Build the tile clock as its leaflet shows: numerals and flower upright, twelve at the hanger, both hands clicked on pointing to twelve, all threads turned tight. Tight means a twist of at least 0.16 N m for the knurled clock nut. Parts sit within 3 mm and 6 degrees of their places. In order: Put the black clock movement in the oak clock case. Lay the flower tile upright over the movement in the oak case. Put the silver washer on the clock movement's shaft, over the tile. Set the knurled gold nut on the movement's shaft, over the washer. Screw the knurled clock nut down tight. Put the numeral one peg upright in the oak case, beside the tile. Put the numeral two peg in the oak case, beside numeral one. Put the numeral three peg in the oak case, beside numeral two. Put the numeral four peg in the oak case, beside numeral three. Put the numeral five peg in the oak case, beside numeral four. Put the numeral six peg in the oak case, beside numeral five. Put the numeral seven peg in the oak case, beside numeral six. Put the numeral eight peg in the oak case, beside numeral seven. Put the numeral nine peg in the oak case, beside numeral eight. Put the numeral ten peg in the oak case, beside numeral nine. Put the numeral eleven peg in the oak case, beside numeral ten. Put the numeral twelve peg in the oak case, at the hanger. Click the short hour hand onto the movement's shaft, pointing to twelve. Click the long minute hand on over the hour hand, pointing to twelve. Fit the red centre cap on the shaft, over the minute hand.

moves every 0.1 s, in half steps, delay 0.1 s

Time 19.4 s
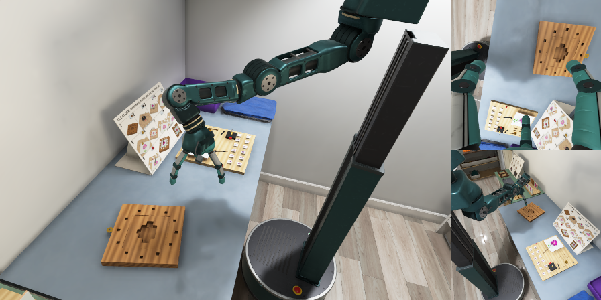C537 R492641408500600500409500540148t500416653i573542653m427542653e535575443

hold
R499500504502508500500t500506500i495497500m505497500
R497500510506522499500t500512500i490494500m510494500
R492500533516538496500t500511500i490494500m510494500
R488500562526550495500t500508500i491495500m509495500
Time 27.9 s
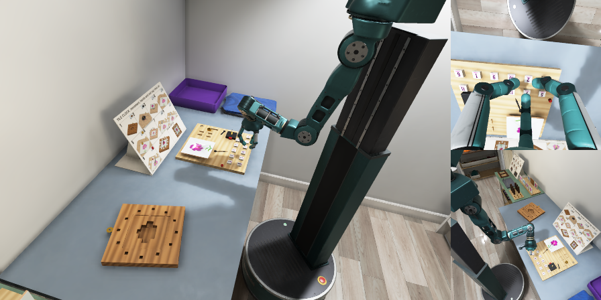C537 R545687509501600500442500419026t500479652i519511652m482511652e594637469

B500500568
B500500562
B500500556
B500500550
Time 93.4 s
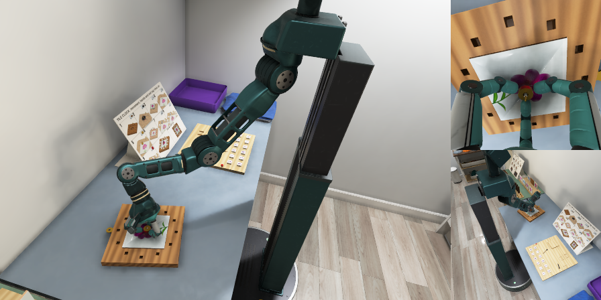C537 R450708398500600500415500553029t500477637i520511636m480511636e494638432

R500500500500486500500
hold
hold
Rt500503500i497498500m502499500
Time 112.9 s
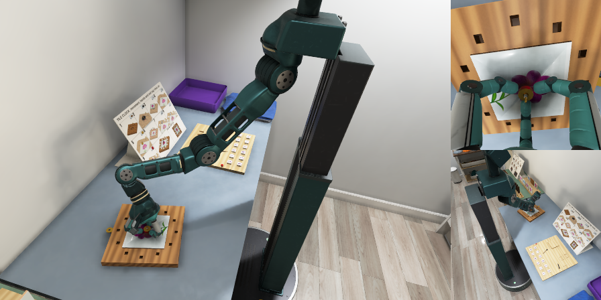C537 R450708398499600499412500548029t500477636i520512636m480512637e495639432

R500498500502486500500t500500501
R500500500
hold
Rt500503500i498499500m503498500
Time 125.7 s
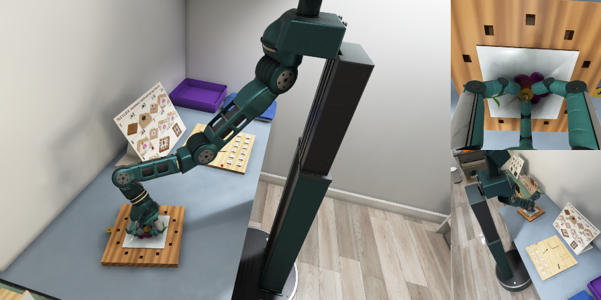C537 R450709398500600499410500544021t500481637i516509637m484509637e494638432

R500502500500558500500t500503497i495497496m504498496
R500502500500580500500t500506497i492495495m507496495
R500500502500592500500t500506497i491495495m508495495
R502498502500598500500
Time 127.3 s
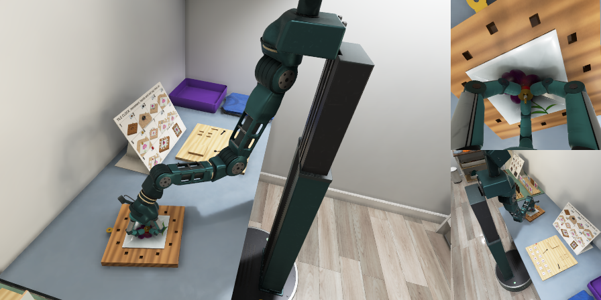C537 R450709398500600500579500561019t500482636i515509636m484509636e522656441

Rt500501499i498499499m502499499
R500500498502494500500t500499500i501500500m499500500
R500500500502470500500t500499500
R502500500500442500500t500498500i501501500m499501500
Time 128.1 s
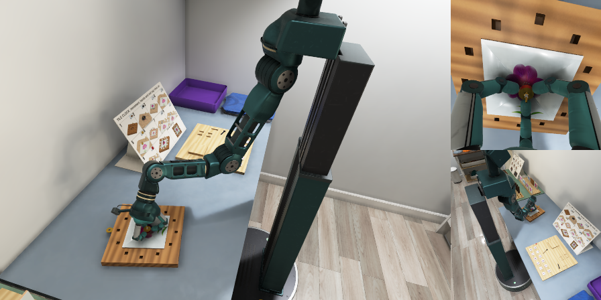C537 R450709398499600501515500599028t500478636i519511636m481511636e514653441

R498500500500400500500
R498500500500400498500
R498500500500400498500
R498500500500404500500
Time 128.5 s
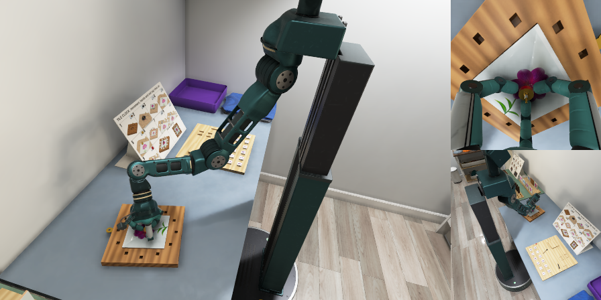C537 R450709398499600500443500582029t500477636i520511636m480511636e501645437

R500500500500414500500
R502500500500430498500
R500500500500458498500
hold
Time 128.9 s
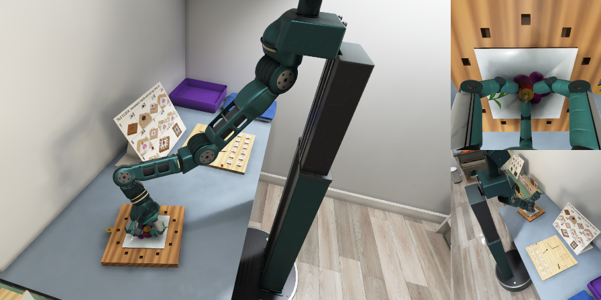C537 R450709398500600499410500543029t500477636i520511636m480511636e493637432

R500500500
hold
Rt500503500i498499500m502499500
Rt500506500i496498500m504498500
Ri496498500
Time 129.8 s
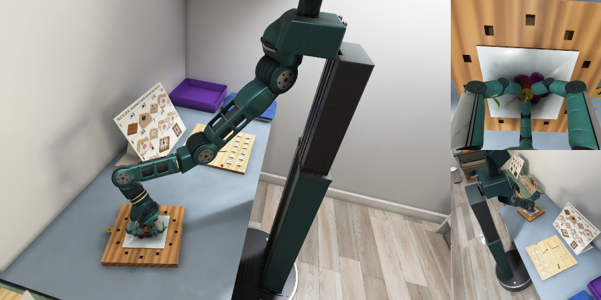C537 R450709398499600500412500547022t500481637i516509637m483510637e495639433

R500502500500580500500t500506496i492495494m509495494
R498500500500594500500
R500498500500598500500i493496496m507496496
R500498502500600500500t500503499i496497498m504497498
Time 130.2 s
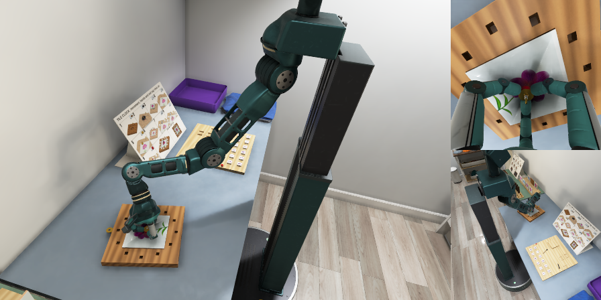C537 R450709398500600501456499590019t500482635i515509635m484509635e505648438

R500500502500600500500
R500500502500600502500t500504498i495497497m505497497
R502500500500600502500t500504497i495496496m506496496
R502500500500598502500t500505497i494496496m507496495
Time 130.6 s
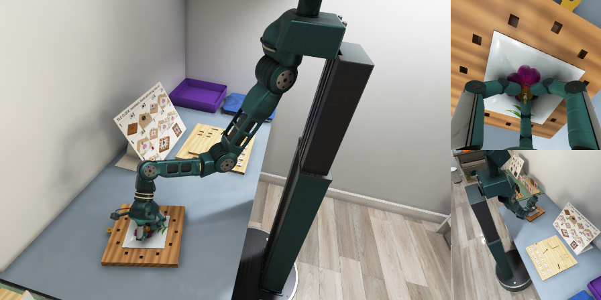C537 R450709399500600501529499596019t500482636i515509636m484509636e517654441

R500500498500586502500i494496496m507495495
R500500498500570500500i494496496m506496496
R500500500498542500500i493495496m506496496
Rm507495496
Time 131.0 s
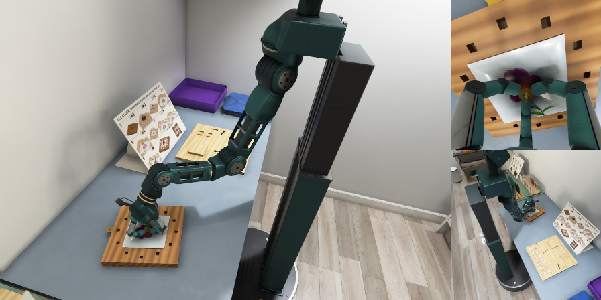C537 R450709398500600501577500564019t500482636i515509636m484509636e521656441

hold
hold
hold
Rt500504498i495496497m506496497
R502502500500496500500t500501499i498499499m502499499
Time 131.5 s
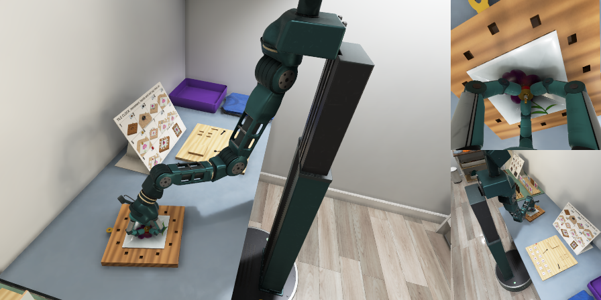C537 R450709398500600500579500562019t500482636i515509636m484509636e522656441

R502502500500472500500t500499500i501500500m499500500
R502502500502444500500t500499500i501501500
R502502500502420498500t500498500i502501500m498501500
R500500500500408498500t500498500i502501500m498501500
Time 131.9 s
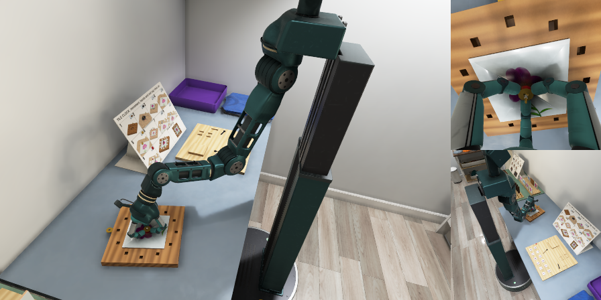C537 R450709398500600501550499587023t500481636i517510636m483510636e518655441

R498500500498402500500t500497500i502501500m497502500
R498500500498400500500i502501500m499501500
R498500500500400500500
R498500500500402500500i502501500
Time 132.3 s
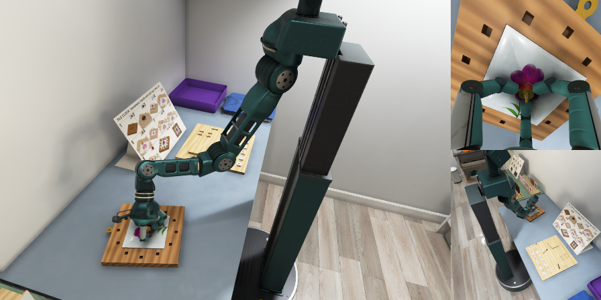C537 R450709398499600500477500597028t500478636i519511636m481511636e508650439

R498500500500402500500
R498500500500402500500
R500500500500412498500i499500500
R500500500500430498500m499500500
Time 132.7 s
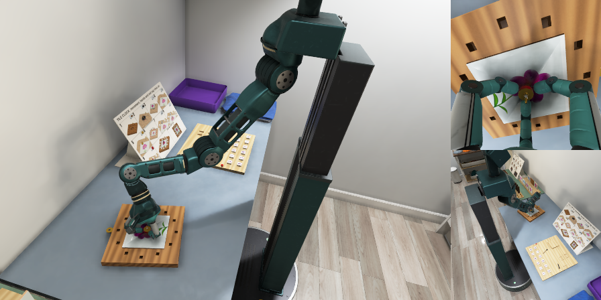C537 R450709398499600499419500558028t500478636i520512636m481511636e496640434

R500500500500460500500
hold
R500500500502498500500
hold
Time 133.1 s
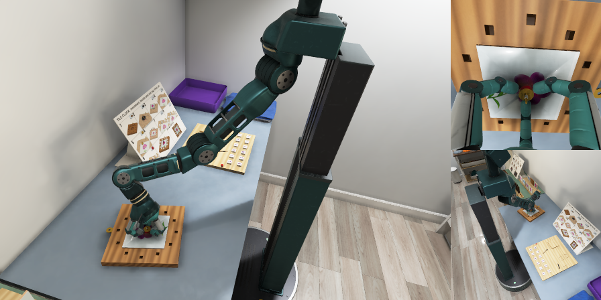C537 R450709398500600500410500543028t500478636i519511636m480511636e493637432

hold
Rt500502501i498499501m502499501
Rt500504501i496498501m503498501
R500500500500502500500t500504501m504498501
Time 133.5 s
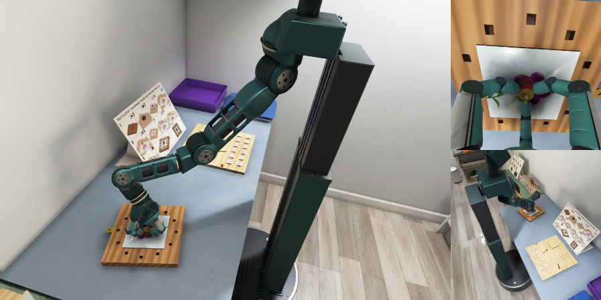C537 R450709398500600500410500543025t500480636i518510637m482511636e493637431

R500500500500506500500t500504500i496497500m504498500
R500502500500528500500t500499500i499500500m501500500
R500502500500556500500t500504497i493496495m507496495
R500502500500578500500t500509493i488493490m513493490
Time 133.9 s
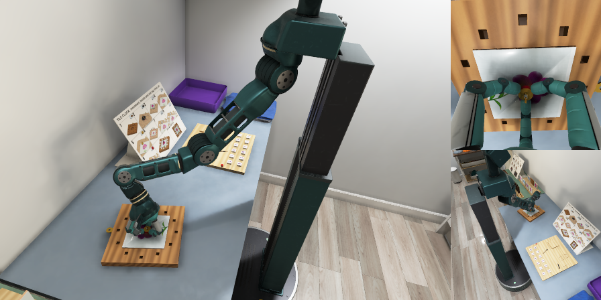C537 R450709398500600500421500561021t500481636i516509637m483510637e496641434

R500502500500590500500t500512491i484491487m517490487
R500500502500596500500t500511493m515491489
R502498502498598500500i486492490
R502498502498600502500
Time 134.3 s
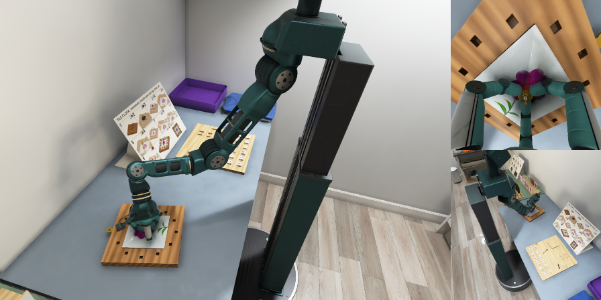C537 R449709398500600501479499598018t500483635i514508635m484509635e507649439

R504498501500600502500
R500498498500598502500
R498500498500594502500
R498498500500578502500
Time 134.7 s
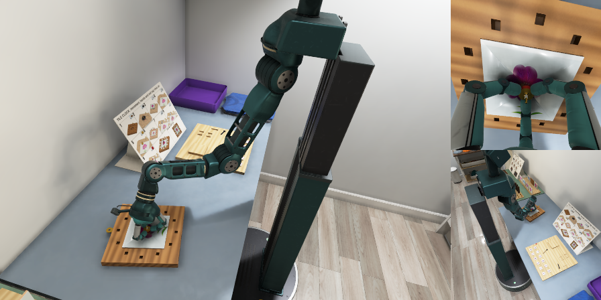C537 R450709398500600501549499587018t500483635i515509635m485509636e518655441

R502498500498560502500
R502498500500542502500
R500500498502530500500
R498498498500520500500
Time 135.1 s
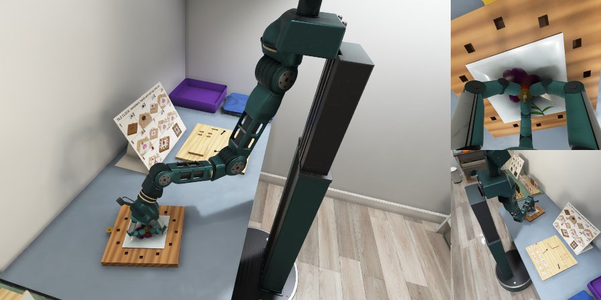C537 R450709398500600500575500566017t500482635i514508635m485508635e521656441

R498498498500514502500
hold
hold
Rt500509495i489493492m511493492
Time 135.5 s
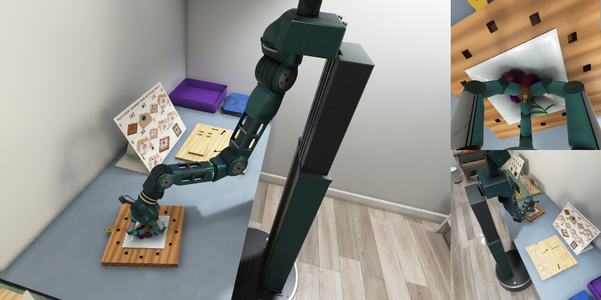C537 R450709398499600500579500562018t500482636i514508635m485508635e522656441

R498496498t500503499i496497498m504497498
Rt500499500i500500501m500500501
R498496498i501500500m499500500
Rt500498499i501500499m499501499
R500498500t500498499i501501498m499501498
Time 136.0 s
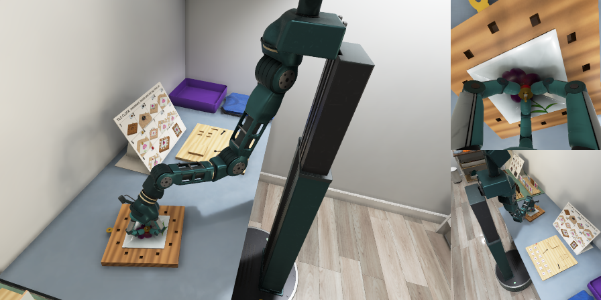C537 R450708398499600500579501561022t500480636i517510637m483510637e522656441

R500496500t500496500i502501499m498501499
Rt500498500i502501499m498501499
Ri503502500m498501500
Rt500499500
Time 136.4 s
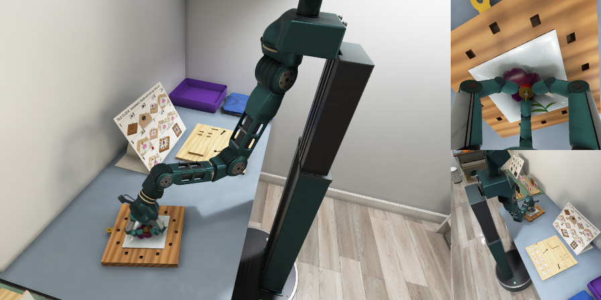C537 R450708398499600500579500561028t500477635i519511636m481511635e522656440

Rt500499501m499501501
Ri501500501
hold
R500490500e498490500
R500474500e498474500
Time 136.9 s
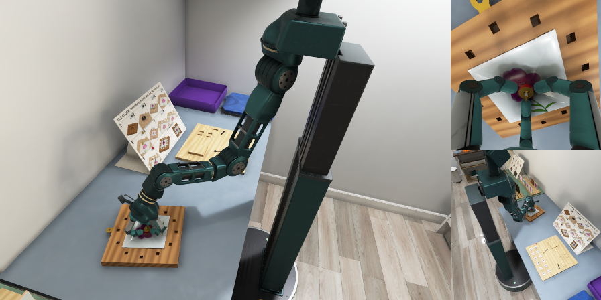C537 R450707398500600501579500561030t500476636i521512637m480511636e522655440

R500458500e498462500
R500450500e498458500
R500450500e498458500
R500454500e498458500
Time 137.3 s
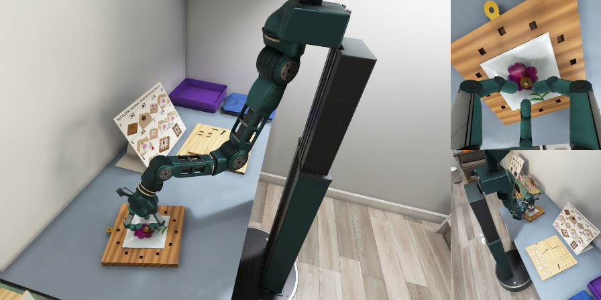C537 R450697398499600500579500561030t500476636i521512637m480511636e522646440

R500460500e498458500
R500464500e500458500
R500476502e500462500
hold
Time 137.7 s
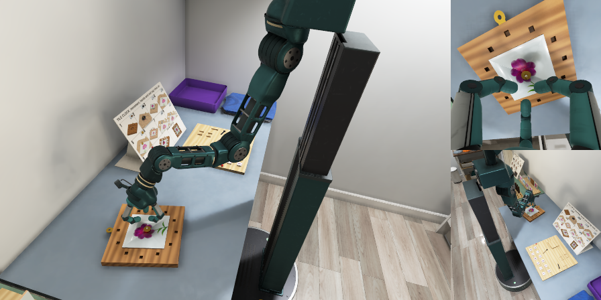C537 R450689398500600501579500561030t500476636i521512637m480511636e522637440

R500500500
hold
hold
hold
Rt500499501i501501501m498501501
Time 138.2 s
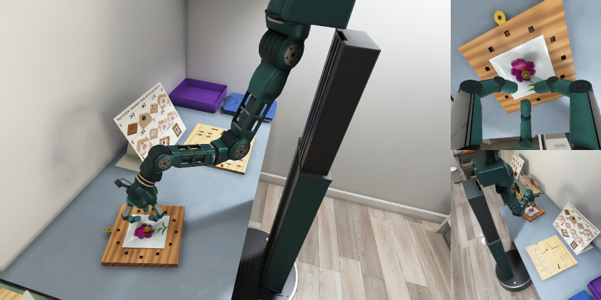C537 R450689398499600500579500561030t500476637i521512637m480511636e522637440

Rt500489509i510506509m489506509
Rt500470516i528516517m471516517
Rt500452515i539522515m461522515
Rt500457507i541524506m459524506
Rt500473499i526515499
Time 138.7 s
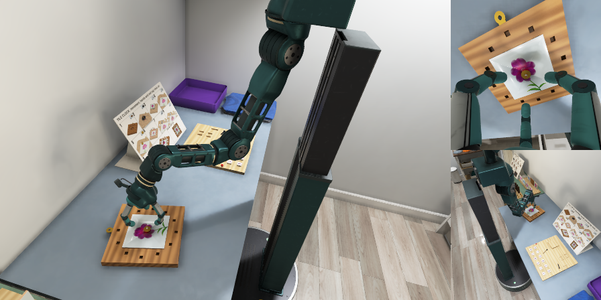C537 R450689398499600500579500561109t500436655i554531655m446531655e522637440

Rt500487497
hold
Ri502501499
Rt500499500
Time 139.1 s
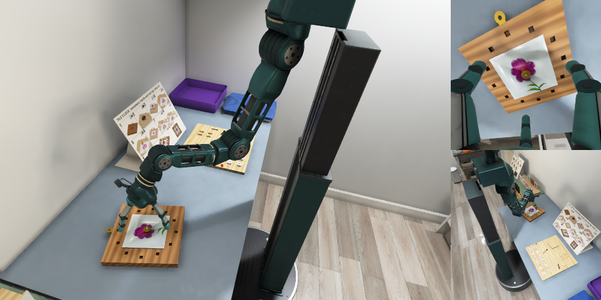C537 R450689398499600500579500561148t500416652i572542653m427542653e522637440

hold
R503498510t500508500i496498500m504498499
R510494533t500513500i491495500m509495499
R518494560500502500500t500512500i490494500m509495500
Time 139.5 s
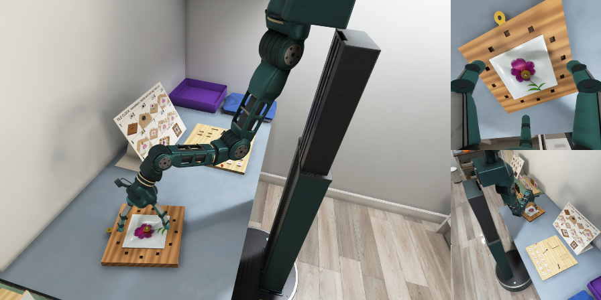C537 R450689400499600500579500561144t500421653i570541653m430540653e523638442

R525496588t500508500i490494500m510494500
R531498603500502500500t500505500i490494500m510494500
R535500606t500504500i490494500m510494500
R537500606t500505500i490494500m510494500
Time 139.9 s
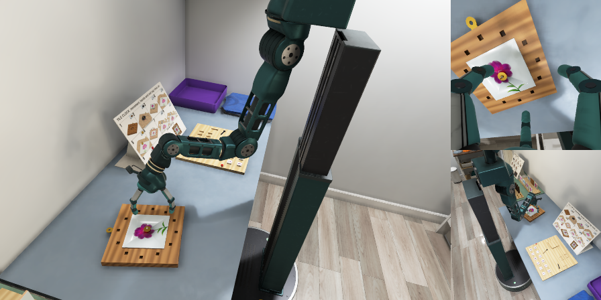C537 R456688419499600500580501560116t500432653i557533653m443533653e534641451

R539500604502502500500t500506500i490494500m510494500
R543502602t500508500i490494500m510494500
R547502601502502498500t500508500i490494500m510494500
R549500601t500509500i490494500m510494500
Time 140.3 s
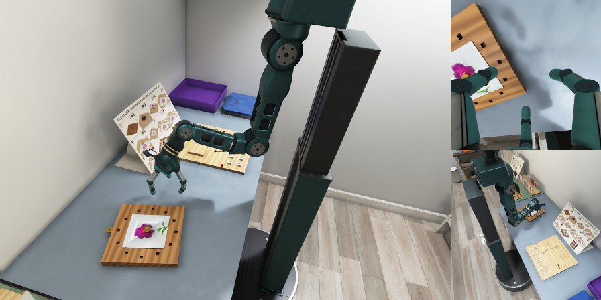C537 R465688442499600500580501559092t500441653i544526653m455526653e546643455

R549500601502502500500t500508500i490494500m510494500
R551502601t500508500i489494500m511494500
R554502598502502498500t500511500i489494500m511494500
R556500596t500512500i489494500m511494500
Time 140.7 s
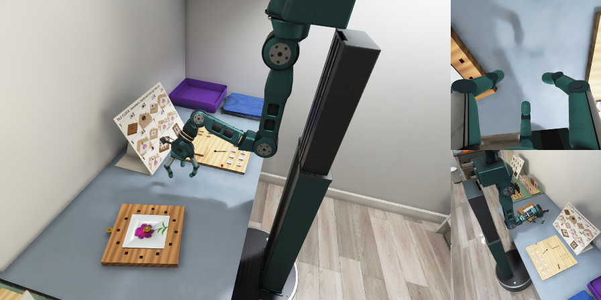C537 R477688464499600500581501558065t500451653i532518653m468519653e554642453

R558500596502502498500t500512500i495497500m505497500
R560502595502504498500t500512500i496498500m505497500
R562502593t500512500
R564500593t500504498i492495497m508495497
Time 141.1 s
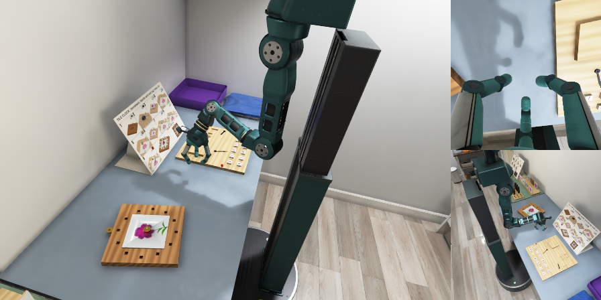C537 R490688485499600500582501557042t500467653i524514653m476514653e552642451

R566500593502502498500t500501500i499499500m501500500
R568500590502504498500t500503499i497498499m502499499
R571500588506506497500t500511497i491495496m509495496
R573500588510508499500t500500501i502501501m498501501
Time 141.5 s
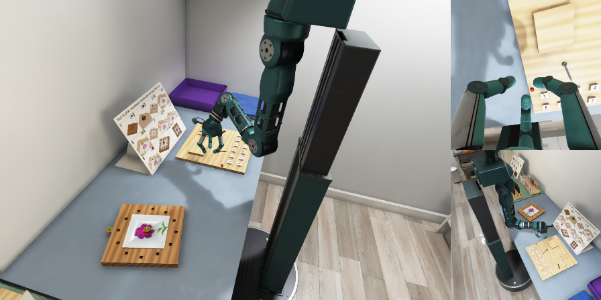C537 R505688504498600501584501555032t500473652i520512652m480512652e548643456

R575502585516512498500t500499502
R575502583518516496500t500497502
R577500581518516496500
R579500581517514494500i501501500
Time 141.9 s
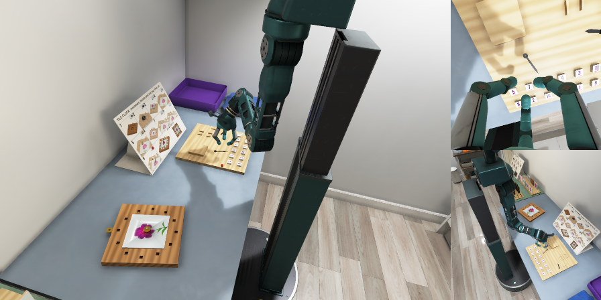C537 R521688523499599511588496546034t500474653i522513653m478513653e548642461

R580502579513512492500
R580508579507508493500
R580522577497502494500
R571534568488494498500
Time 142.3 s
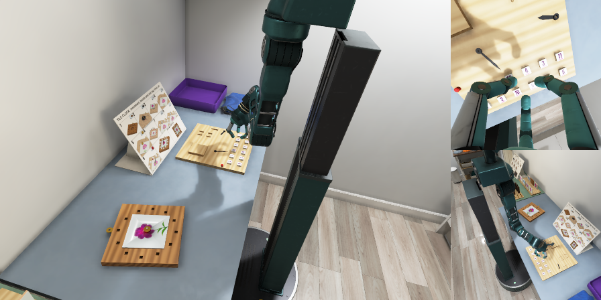C537 R539690540503598518591490540035t500474653i523513653m478513653e550641474

R553544550478484501500
R534548532474480503500
R518542516482484504500
R506534503492492503500
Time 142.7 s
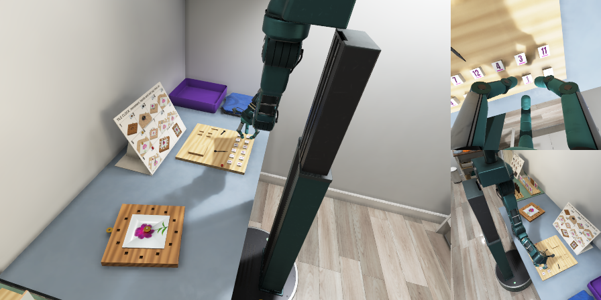C537 R549699549500600503586499551035t500474653i523513653m478513653e554634493

R502518498
R500504498
hold
hold
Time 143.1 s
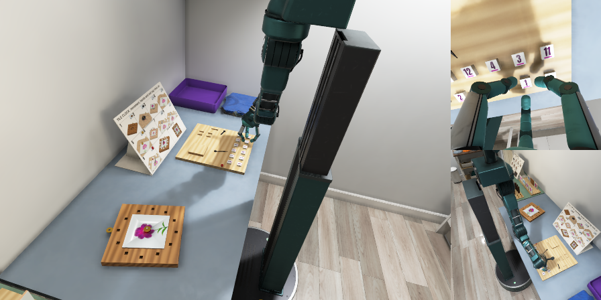C537 R550703549499600501585500552035t500474653i523513653m478513653e555633494

R500520502498498498500
R500534502
R500524500498500498500
hold
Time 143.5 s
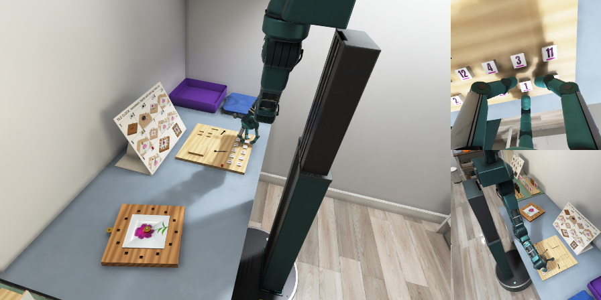C537 R550707549500600500585500553035t500474653i522513652m478513653e555632496

hold
hold
Rt500504500i497498500m503498500
Rt500505500i496498500m505497500
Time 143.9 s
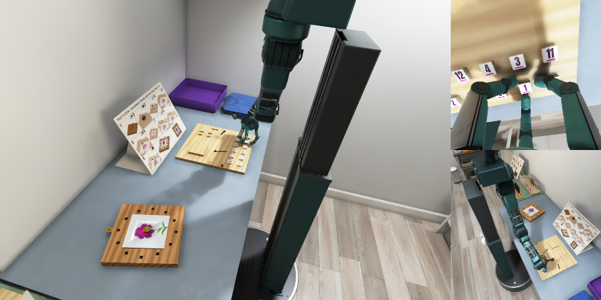C537 R550707549500600499585500553035t500474653i522513652m478513653e555632496

Rt500505500
Rt500505500i496498500m505497500
Rt500500499i496498500m505497500
R500504500t500499500i496498500m501500500
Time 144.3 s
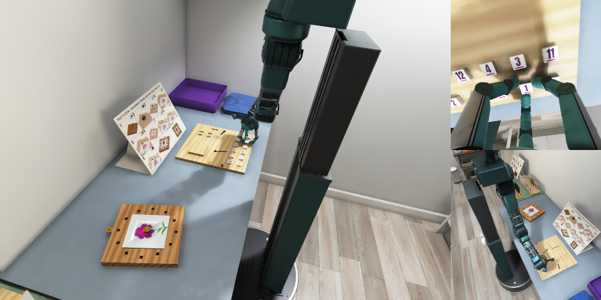C537 R550707549500600499585500553025t500479653i518510652m483510653e555632496

Rt500502499i499500499m502499499
Rt500507498i496498498m505497498
Rt500510496i493495496m509494495
Rt500511496i490494495m511493494
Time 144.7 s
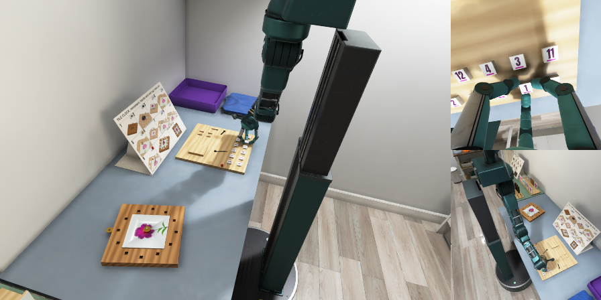C537 R550707549500600499585500553023t500479652i517510652m484509652e555632496

Ri490494495
hold
hold
R498478500
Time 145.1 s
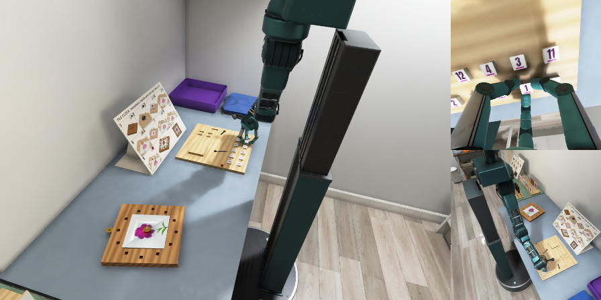C537 R550707549500600499585500553021t500480652i516509652m485509652e555632496

R489454495502502500500
R455450479510508497500
R420456459516512496500
R396470442508504499500
